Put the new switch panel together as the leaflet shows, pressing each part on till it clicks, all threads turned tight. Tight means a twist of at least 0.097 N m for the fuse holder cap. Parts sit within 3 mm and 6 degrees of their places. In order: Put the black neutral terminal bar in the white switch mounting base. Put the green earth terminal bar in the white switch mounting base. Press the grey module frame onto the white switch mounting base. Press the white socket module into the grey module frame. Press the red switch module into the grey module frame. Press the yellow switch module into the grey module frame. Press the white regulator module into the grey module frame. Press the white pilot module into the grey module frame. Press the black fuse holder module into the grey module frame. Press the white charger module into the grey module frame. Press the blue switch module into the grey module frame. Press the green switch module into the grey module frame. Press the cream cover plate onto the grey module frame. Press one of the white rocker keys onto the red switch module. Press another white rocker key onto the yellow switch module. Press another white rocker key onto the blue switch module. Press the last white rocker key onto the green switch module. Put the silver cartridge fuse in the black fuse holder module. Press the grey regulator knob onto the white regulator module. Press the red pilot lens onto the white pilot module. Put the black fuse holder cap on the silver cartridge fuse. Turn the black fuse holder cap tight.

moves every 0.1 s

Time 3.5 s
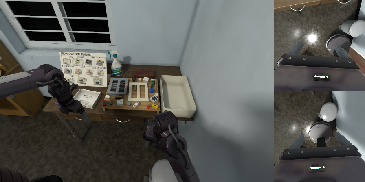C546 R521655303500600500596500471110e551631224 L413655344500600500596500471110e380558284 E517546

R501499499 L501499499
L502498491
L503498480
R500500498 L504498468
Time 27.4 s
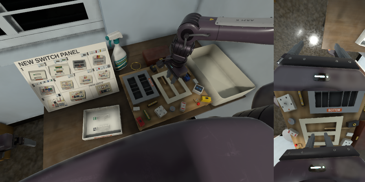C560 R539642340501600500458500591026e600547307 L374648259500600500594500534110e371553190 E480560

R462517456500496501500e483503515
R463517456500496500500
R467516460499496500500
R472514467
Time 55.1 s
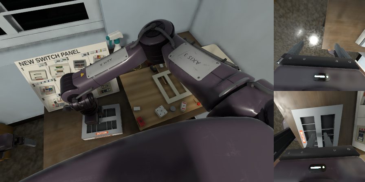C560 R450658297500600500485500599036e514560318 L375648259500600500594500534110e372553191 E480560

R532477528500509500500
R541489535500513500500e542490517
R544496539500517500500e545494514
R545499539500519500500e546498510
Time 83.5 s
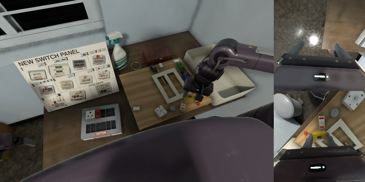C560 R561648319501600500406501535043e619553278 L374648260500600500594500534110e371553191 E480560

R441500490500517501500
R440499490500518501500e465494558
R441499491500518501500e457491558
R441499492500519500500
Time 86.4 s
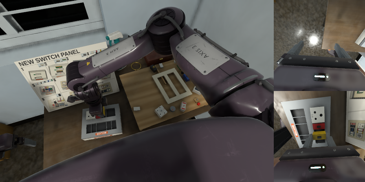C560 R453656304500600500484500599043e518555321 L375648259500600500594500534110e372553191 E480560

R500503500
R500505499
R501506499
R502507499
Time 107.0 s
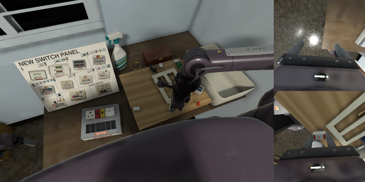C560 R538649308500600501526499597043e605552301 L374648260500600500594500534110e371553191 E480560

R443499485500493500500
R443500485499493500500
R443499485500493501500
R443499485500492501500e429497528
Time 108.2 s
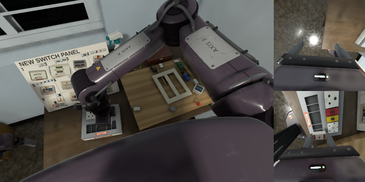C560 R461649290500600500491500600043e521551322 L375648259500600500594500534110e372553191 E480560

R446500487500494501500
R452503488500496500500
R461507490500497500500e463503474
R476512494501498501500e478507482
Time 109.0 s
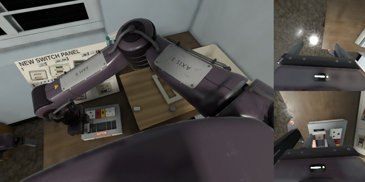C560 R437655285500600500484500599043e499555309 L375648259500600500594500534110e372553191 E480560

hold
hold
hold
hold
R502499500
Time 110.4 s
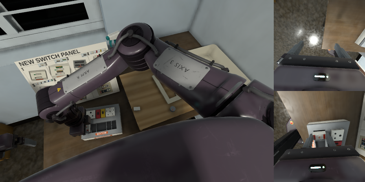C560 R437660284500600500484500599043e499558308 L375648259500600500594500534110e372553191 E480560

R502507500
R502504501
R500502500
hold
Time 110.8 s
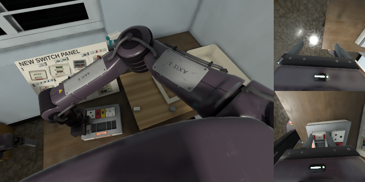C560 R437662285500600500484500599043e499559308 L375648259500600500594500534110e372553191 E480560

R501500498
R503501498
R502501499
R502503499
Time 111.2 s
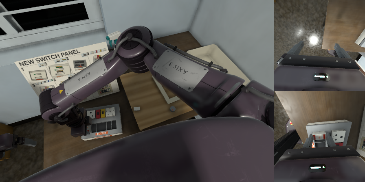C560 R437662284500600500484500599043e499559308 L375648259500600500594500534110e372553191 E480560

R501506500
R501510500e499511497
R501512500e500515497
R501514500e501516497
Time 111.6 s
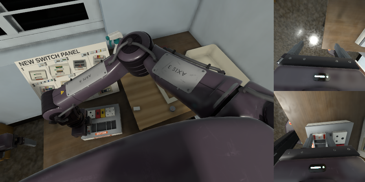C560 R436664285500600500484500599043e498563308 L375648260500600500594500534110e371553191 E480560

R501511500e500510497
hold
R502506500
R502502500
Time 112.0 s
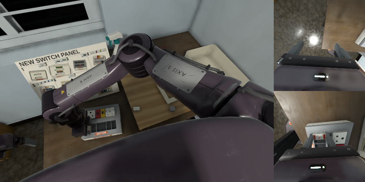C560 R436665285500600500483500599043e499564308 L375649260500600500594500534110e371553192 E480560

R502501500
hold
hold
hold
R501500500500500500510
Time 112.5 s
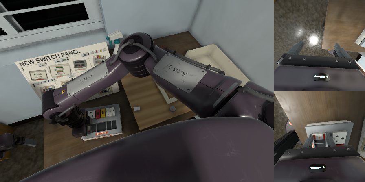C560 R437664285500600500483500599043e499564308 L375648260500600500594500534110e372553191 E480560

R501499500500500500507
hold
hold
hold
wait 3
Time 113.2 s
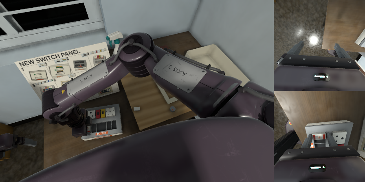C560 R437664285500600500483500599050e500564308 L375648259500600500594500534110e372553191 E480560

R502489500500500500506
R505478502
R514474512500499500500
R524476524500498500500
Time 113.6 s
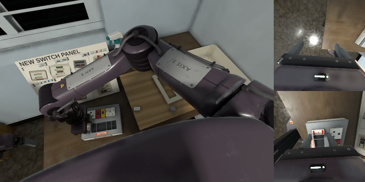C560 R440657287500600500483500599057e503559312 L375648259500600500594500534110e372553191 E480560

R533484535500497500500
R539493540500496500500e539488524
R541498542499495500500e540488521 Le499500502
R541499542500494500500e541489517
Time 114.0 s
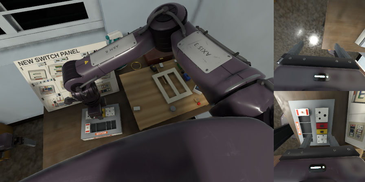C560 R455652304500600500477500597056e520553322 L375648259500600500594500534110e372553190 E480560

R541500542500494500500e540491514
R541500542500494500500e540492511
R541499543500493500500e537490507
R541500542500493500500
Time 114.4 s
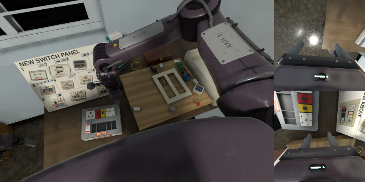C560 R473653323500600500467500594056e539549327 L375648259500600500594500534110e372553190 E480560

R541500542500494500500
R542499542500493500500
R541499543501493500500
R540499543501494500500e522492498
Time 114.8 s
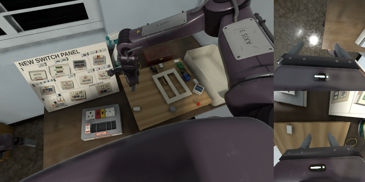C560 R491652342499600500457500590056e554546327 L375648259500600500594500534110e372553190 E480560

R541500542500494499500
R541499542500494500500
R541499542500494500500
R541499541501495500500e513507498
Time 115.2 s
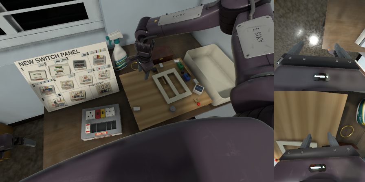C560 R509652361500600499449500586056e562544326 L374648259500600500594500534110e372553190 E480560

R536500537501496500500
R531501531500497500500
R522502523e499511501
R515504514
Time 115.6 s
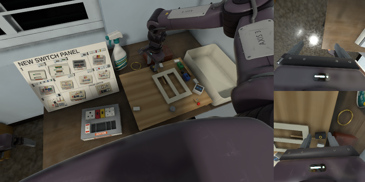C560 R522653375500600499445500584056e565548325 L374648259500600500594500534110e372553190 E480560

R508503506
R503500501501499500500
hold
hold
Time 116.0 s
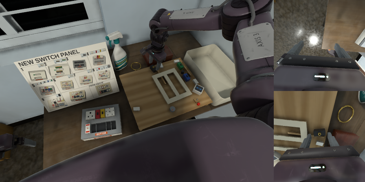C560 R524654377500600500445500583056e565549325 L374648259500600500594500534110e372553190 E480560

hold
hold
R500500499
R499500499
hold
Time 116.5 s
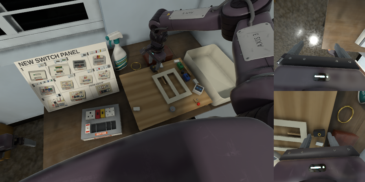C560 R523654377500600500445500583056e565549325 L374648259500600500594500534110e372553190 E480560

hold
hold
R501501499
R501504499
R501508499
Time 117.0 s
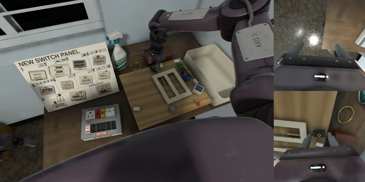C560 R523655377500600500445500583056e565549326 L374648259500600500594500534110e372553190 E480560

R502512499
R502511499
R501508499
hold
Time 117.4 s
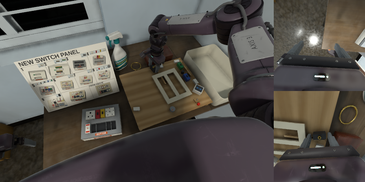C560 R523660377500600500445500583056e564552326 L374648259500600500594500534110e372553190 E480560

hold
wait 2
R501500499500500500460
R501500499500500500460
R501499499500500500460
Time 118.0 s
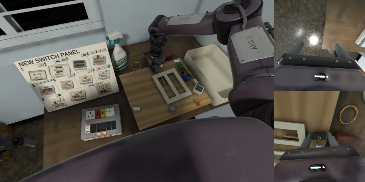C560 R523660377500600500445500583050e563552326 L374648259500600500594500534110e372553190 E480560

hold
R501499499500500500460
R501500499500500500490
R501500500500500500490
R501499499500500500490
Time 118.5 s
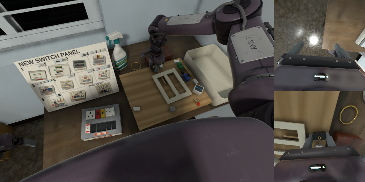C560 R523660377500600500445500583044e563552326 L374648259500600500594500534110e372553190 E480560

hold
hold
hold
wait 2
R500489499
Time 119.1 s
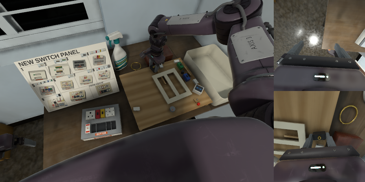C560 R523659377500600500445500583044e563552326 L374648259500600500594500534110e372553190 E480560

R497479495
R488476485500501500500
R479479474500502500500
R471487464500504500500
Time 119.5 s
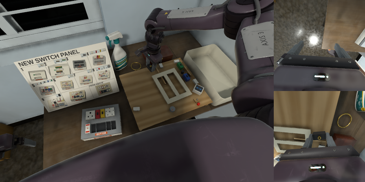C560 R516650369500600501447499585044e566547325 L374648259500600500594500534110e371553190 E480560

R465495458499505500500e494498502
R463499455499505500500e486500503
R463500456500505500500e484504503
R463500456500506500500e480505504 Le499500503
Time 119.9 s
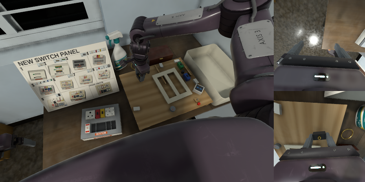C560 R499648350501600500454500589044e563546326 L374647259500600500594500534110e372552190 E480560

R463499456499506500500e475504504
R463499456500507501500
R464501456500507500500
R464499456499507500500
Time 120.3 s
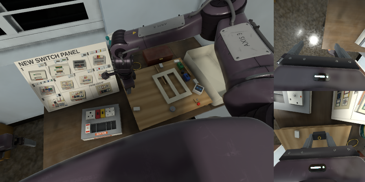C560 R482649331500600500463500593044e551550327 L375648259500600500594500534110e372553190 E480560

R463499456499507500500
R463499457500506501500
R463499456500506501500e458507494
R463500456500506500500e452496490
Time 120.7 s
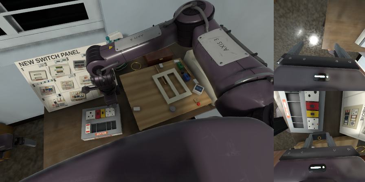C560 R465650311500600500473500596044e535554326 L375649259500600500594500534110e372553190 E480560

R463500457500506500500e451496487
R464499457500506501500e455503484 Le499503502
R465499457500505501500
R469502462500504501500
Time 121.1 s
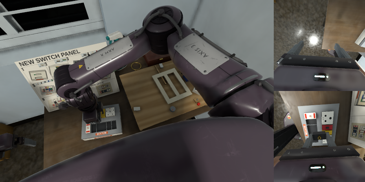C560 R449650293500600500481500598044e515554319 L375648259500600500594500534110e372553191 E480560

R476507469500503500500
R485511481
R493514491
R498509497
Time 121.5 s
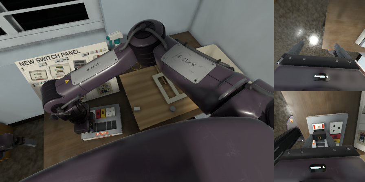C560 R443655286500600500483500599044e506559313 L375648259500600500594500534110e372553191 E480560

hold
hold
hold
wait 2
R502499499
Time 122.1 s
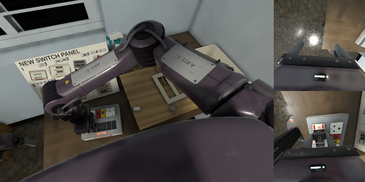C560 R443655286500600500483500599044e505559313 L375648259500600500594500534110e372553191 E480560

hold
R502499500
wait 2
R501501499
R501503499
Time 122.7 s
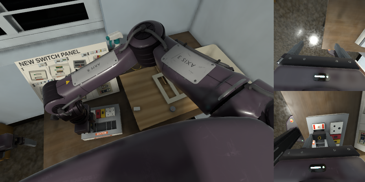C560 R443656286500600500483500599044e506559313 L375648259500600500594500534110e372553191 E480560

R501506499
R501508499
R501509499
R502509499
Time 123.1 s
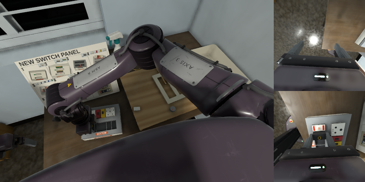C560 R443660285500600500483500599044e505561313 L375648259500600500594500534110e372553191 E480560

R502507500
R501504501
R500502500
R500501498
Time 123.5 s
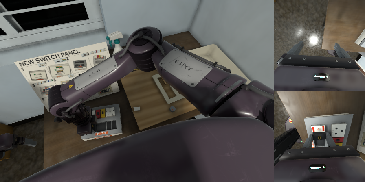C560 R443662286500600500483500599044e505563312 L375648259500600500594500534110e372553191 E480560

R501500498
R503500498
R502501499
R502503500
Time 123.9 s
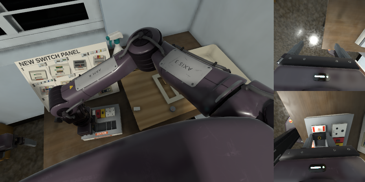C560 R443662285500600500483500599044e505563312 L375648259500600500594500534110e372553191 E480560

R501506500
R501510500
R501512500
R501514500
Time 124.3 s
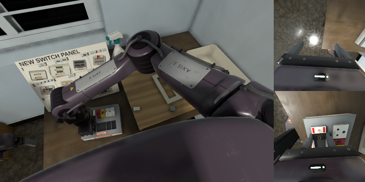C560 R442664286500600500483500599044e504565312 L375648260500600500594500534110e371553191 E480560

R501511500
hold
R502506500e498500499
R502502500
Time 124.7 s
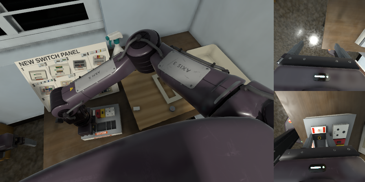C560 R442664286500600500483500599044e504564312 L375648260500600500594500534110e371553192 E480560

R502501500
hold
hold
R501501500
R501501500500501500510
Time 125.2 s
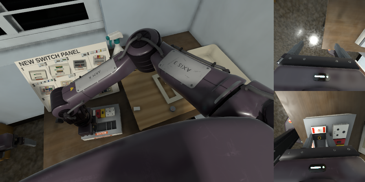C560 R443664285500600500483500599044e504563312 L375648259500600500594500534110e372553191 E480560

R501500500500501500507
hold
R501499500
hold
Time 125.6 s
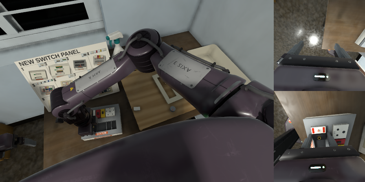C560 R443664285500600500484500599051e504563311 L375648259500600500594500534110e372553191 E480560

hold
hold
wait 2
R503489500500500500506
R506478501
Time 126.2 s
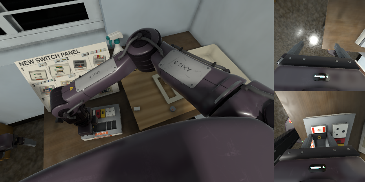C560 R443662285500600500484500599051e505562312 L375648259500600500594500534110e372553191 E480560

R519475506500501500500
R533478511500502500500
R545486517500504500500
R553494519500506500500e547493522
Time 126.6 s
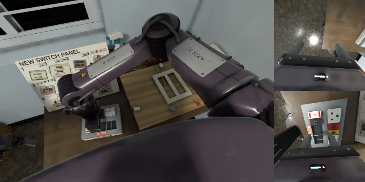C560 R456653290500600500487500599057e518558321 L375648259500600500594500534110e372553191 E480560

R556498520500507500500e551493519
R556500520500508500500e554494515
R555500519500508500500e555495510
R555500519500509499500e557495506
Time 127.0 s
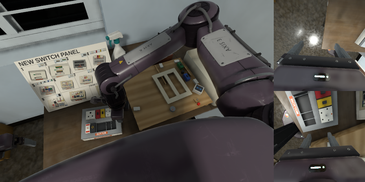C560 R480653299499600500499500600057e542555327 L375648259500600500594500534110e372553190 E480560

R555500520500510499500e558494501
R557500520500510499500
R556499520500510500500
R555500520500510500500
